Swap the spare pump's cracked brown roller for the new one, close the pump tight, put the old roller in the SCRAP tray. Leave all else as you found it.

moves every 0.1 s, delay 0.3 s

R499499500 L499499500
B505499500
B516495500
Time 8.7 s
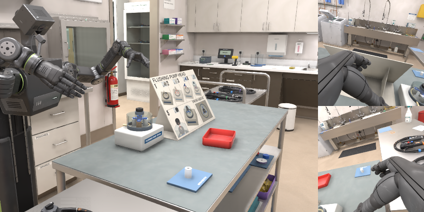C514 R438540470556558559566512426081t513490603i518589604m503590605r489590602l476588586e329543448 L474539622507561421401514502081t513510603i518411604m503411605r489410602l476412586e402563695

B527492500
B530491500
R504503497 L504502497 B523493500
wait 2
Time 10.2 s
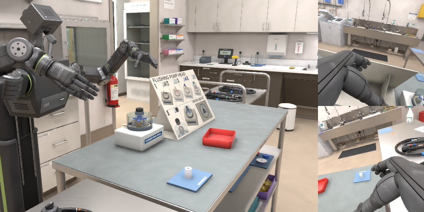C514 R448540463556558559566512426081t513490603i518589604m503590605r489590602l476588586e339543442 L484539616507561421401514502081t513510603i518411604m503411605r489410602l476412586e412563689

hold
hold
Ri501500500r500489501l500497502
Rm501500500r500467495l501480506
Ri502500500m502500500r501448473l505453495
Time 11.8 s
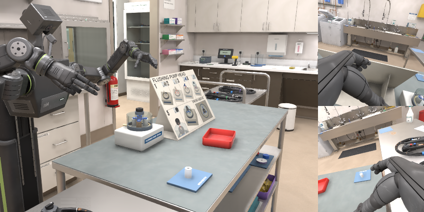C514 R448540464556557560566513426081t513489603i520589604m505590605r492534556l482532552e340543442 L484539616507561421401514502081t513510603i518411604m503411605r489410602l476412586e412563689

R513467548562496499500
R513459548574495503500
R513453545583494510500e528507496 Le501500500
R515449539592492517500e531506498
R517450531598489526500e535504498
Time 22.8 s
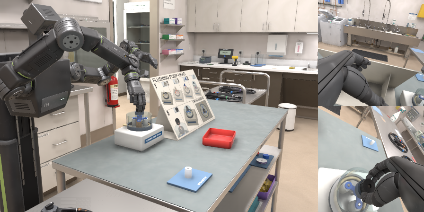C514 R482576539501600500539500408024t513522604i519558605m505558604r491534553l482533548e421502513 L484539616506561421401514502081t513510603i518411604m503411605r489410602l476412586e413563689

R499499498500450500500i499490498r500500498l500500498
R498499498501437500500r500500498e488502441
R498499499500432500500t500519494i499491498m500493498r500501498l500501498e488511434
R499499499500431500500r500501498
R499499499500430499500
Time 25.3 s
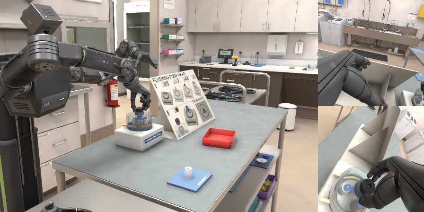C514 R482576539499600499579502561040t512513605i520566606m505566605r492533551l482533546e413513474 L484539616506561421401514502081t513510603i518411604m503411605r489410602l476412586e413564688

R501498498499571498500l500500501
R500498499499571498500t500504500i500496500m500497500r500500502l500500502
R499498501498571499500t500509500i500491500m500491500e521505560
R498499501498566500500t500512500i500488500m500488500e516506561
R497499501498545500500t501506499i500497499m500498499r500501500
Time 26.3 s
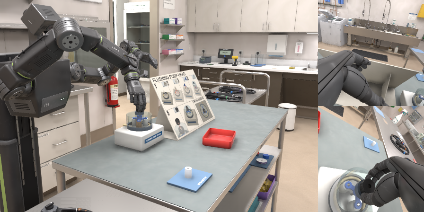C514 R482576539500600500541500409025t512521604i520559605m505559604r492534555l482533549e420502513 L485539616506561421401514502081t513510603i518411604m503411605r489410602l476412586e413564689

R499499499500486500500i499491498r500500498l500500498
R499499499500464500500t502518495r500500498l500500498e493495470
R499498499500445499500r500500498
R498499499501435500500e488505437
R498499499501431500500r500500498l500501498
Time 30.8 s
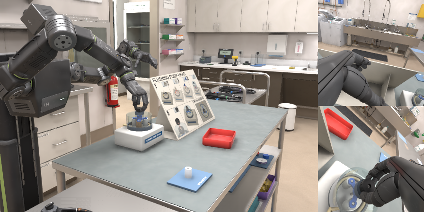C514 R482576539499600500583501444023t513521604i520558605m504557604r492533550l483533545e417502498 L484539616506561421401514502081t513510603i518411604m503411605r489410602l476412586e413564688

R499498500501430499500r499501499
R499498499501431499500
R500498499502431499500
R499499499502431499500
R499499499502430500500e525544514
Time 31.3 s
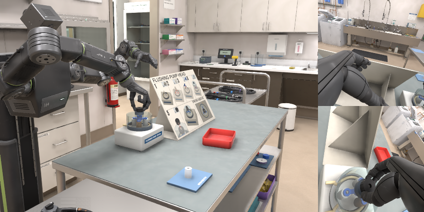C514 R482576539498600499591502542022t512523604i520558605m504558605r492534548l482534543e413513474 L484539616507561421401514502081t513510603i518411604m503411605r489410602l476412586e413564688

R499499500502432500500t500514496i499492498m500495498r500501500l500501500
R498498500502447500500t500505499i500497499m500498499e525516531
R498499500502469500500t500499500i500501500m500501500r500499500l500499500
R498499500500505500500t500499500r500499500l500499500e498493499
R498499500499537500500t499498500i500502500m500502500e482482480
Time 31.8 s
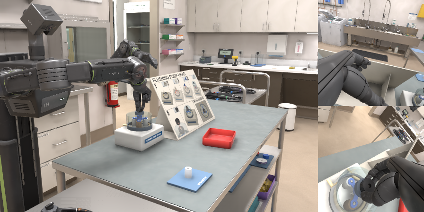C514 R482576539499600499513501599023t513522604i520558605m505557605r491535547l482535543e421534473 L484539616507561421401514502081t513510603i518411604m503411605r489410602l476412586e413564688

R498499499499559500500t499498500i500502500m500503500
R498499499500567499500t500495500i500505500m500506500r500500501l501500501e470454482
R498498500501569499500t500493500i500506500m500507501l501499503
R498498501502568499500m501505501r500499505e477427523
R497498500501567499500t500497500l500499505e483428542
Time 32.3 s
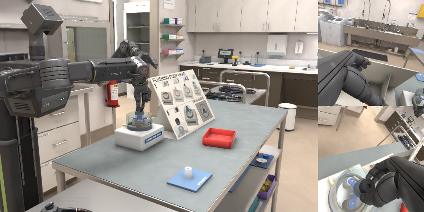C514 R482576539499600498523502597028t512519605i520560605m504560605r491534547l481534543e420531472 L484539616506561421401514502081t513510603i518411604m503411605r489410602l476412586e413564688

R498499499500567499500r500500503e493446546
R499499498500568498500r500500502e502466547
R500498498499570498500r500500502e514487542
R501498498499571498500l501500501
R500498499498571498500t500501500i500498500m500498500r500500502
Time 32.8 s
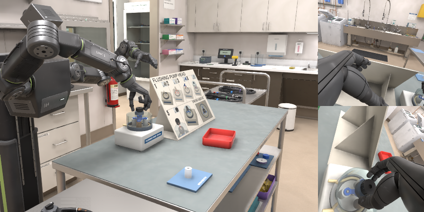C514 R481576540498600500597502524041t512512605i520566605m505566606r492534552l482533548e412502484 L484539616506561421401514502081t513510603i518411604m503411605r489410602l476412586e413564688

R499499500498571498500t500507500i500493500m500493500e520501561
R498499500498570499500t500512500i500488500m500488500e518505564
R498499500498554499500t500504499i499498499m500498499e511504553
R498498500498532500500t500500499i500498500m500498500
Rt501503499i499497499m500497499
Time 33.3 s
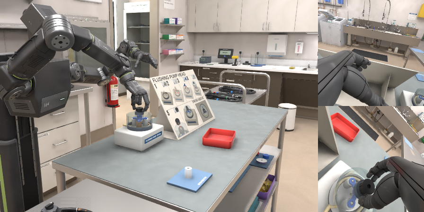C514 R482576539499600501570501429033t512516605i520562606m505562606r492533555l482533550e419501506 L484539616506561421401514502081t513510603i518411604m503411605r489410602l476412586e413564688

Rt501512498i499492499m500492498r500501499l500500499
Rt502519496i499489498m499490497r500500497l500500498
Rt502520494i499489497m499490496
Rr500500498l501500498
Rt502518495m500491497r500500498l501500498
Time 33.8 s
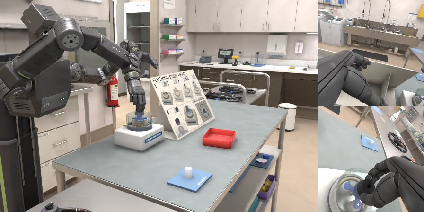C514 R482575539500600500538500408025t512520604i520557605m506557605r492534555l482533550e420502514 L484539616506561421401514502081t513510603i518411604m503411605r489410602l476412586e413564688

Rt502513497i499493498m500493498r500500498
R499499500r500500498l500500498
Rm500494498r500500498l500500498
Rr500500498
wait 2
R499499499500477499500r500501499l500501499e497498479
R499499499501455499500
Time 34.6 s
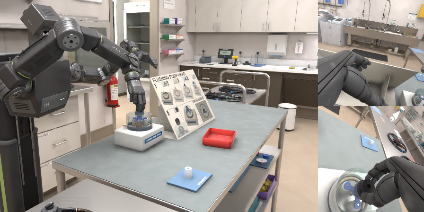C514 R482575539500600500538500408023t512521604i520557605m505557605r492533549l482533545e420502514 L484539616506561421401514502081t513510603i518411604m503411605r489410602l476412586e413564688

R498499499501438500500e488500441
R498500500501433500500t503516496i499492498m500493497r500501499l500501499e490515429
R499499500500431500500t503518495i498491498m500492497
R499499500501431499500t502519494i498489497m499491496
R498499500501431499500m499491497r499501499
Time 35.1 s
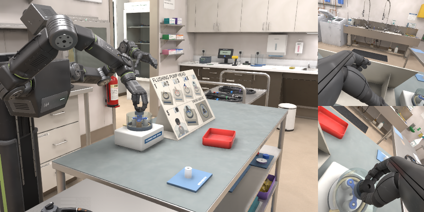C514 R482575539500600500578500438023t512521604i520557605m505556605r492534548l482534544e418501503 L484539616506561421401514502081t513510603i518411604m503411605r489410602l476412586e413564688

R498499500501431499500
R498499500501431499500
R499499499501432499500
R499499499501431499500
R499499499501431499500
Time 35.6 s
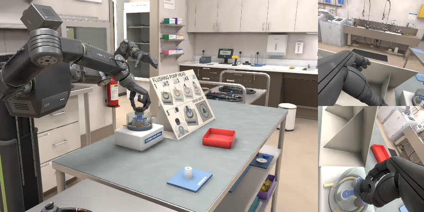C514 R482575539499600499594501535023t512521604i520557605m504556605r491535547l482535543e414512476 L485539616506561421401514502081t513510603i518411604m503411605r489410602l476412586e413564688

R499500499502430500500e528541519
R498500500502433500500t501514496i499492498m500494498
R498499500502449500500t500505499i500497499m500498499e522513530
Rt499499500i500501500m500501500
R498500500500508500500t499499500m500502500e496491497
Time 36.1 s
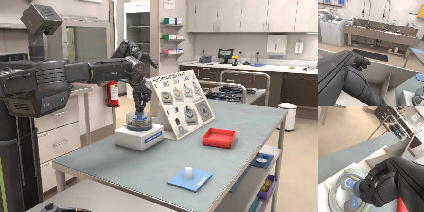C514 R482575539499600499521501598023t513521604i520557605m505556605r491535547l482535543e419533471 L484539616507561421401514502081t513510603i518411604m503411605r489410602l476412586e413564688

R498500499499540500500t499499500i500502500m500502500
R498499499499560500500t499498500i500502500m500503500
R498499499500568499500t500495500i500506500m500506500r500500501l500500501e471454482
R498498500501569499500t500494500i500507500m500507500r500498503l501498502
R498498500501568498500r500499505l500499504
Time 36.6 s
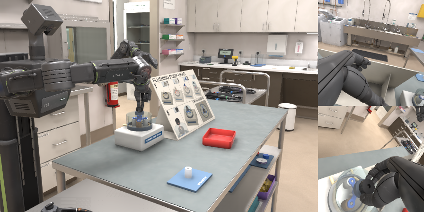C514 R482576539499600499515501599028t512518604i520559605m505558605r491535547l482535543e422534475 L484539616506561421401514502081t513510603i518411604m503411605r489410602l476412586e413564688

R497498500501567499500m501503500r500499503l500499503
R498498499500567499500r500500502
R499498499500568498500r500500502l500500501
R500498498499570498500l501500501e512480549
R501498498498571498500r500500502l501500501e521498545
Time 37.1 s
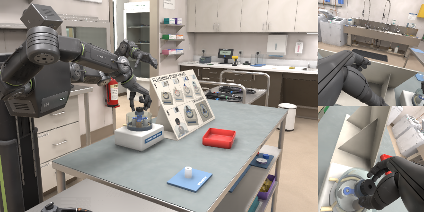C514 R482576540498600500591502540041t512513604i520566605m505566605r491534551l482533547e412511475 L484539616506561421401514502081t513510603i518411604m503411605r489410602l476412586e413564688

R500498498498571498500t501502500i500498500m500498500r500500503l501500503e522502552
R499499499498571499500t501508500i500493500m500493500e520502561
R498499500498569499500t500512500i500488500m500488500e516502567
R498498501498552499500t500503500i500499500m500499500e510502554
R498498500498530499500t500507499i500497499m500497499r500500499l500500499
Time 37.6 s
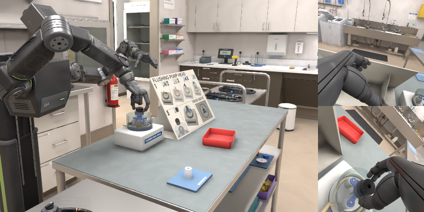C514 R482576539499600502582502443039t512513604i520565605m506565605r491534554l482533549e417502495 L485539616506561421401514502081t513510603i518411604m503411605r489410602l476412586e413564688

Rt502513497i499495498m499494497r500500497l500500498
Rt502518495i499491498m499491497
Rt501511497i499495499m500494498l501500498
Rt501514496i499494499m500493498r500500498l501500498
R498499499500491500500t501517495i499492498m500492497r500500498
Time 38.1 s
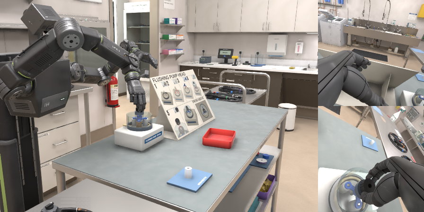C514 R482576539500600500538500408024t513522604i520558605m505558605r491534553l482533548e420502514 L484539616506561421401514502081t513510603i518411604m503411605r489410602l476412586e413564688

R499499499500470500500t501518495m499491497r500500498l500500498e495498474
R499498498500450499500r500500498l500500498
R498499498500437499500t501515496m500492498r500500498e489504438
R498499499501433500500t501518494r500501498l500500498e491519426
R499499499501431500500r500501498l500501498
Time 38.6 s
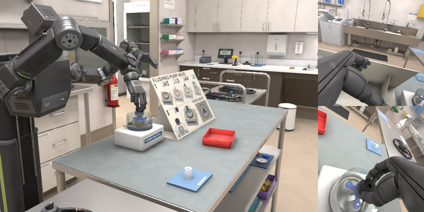C514 R482576540499600500555500417023t513522604i520557605m505558605r492534551l482533546e420501511 L484539616506561421401514502081t513510603i518411604m503411605r489410602l476412586e413564688

R499498499501431500500m500492497
R499498499501431499500r500501499
R499499499501431499500
R499499499502431499500
R500498499502431499500
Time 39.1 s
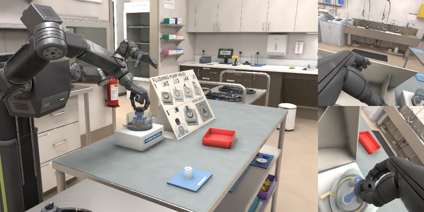C514 R482575539498600500600502500023t513522604i520557605m506558605r492535548l482534543e415507484 L484539616506561421401514502081t513510603i518411604m503411605r489410602l476412586e413564688

R500498499502431499500t500517495r500501499l500501500e514553489
R500498499502430499500
R500499500502430500500e528538523
R499499500503437500500t499511497i500495499m500495498e529525532
R499498500503455500500t500502500i500499500m500499500
